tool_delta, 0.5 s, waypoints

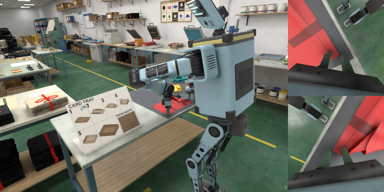R 388 659 1391, -3 100 0, -100 -3 5, 32. L 152 659 1178, 1 100 3, -8 3 -100, 32. Base. Camera 1474, -2 40 92, 100 5 0

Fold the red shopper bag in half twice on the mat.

R500510502495500500483 L500491503501500500482 B500500500
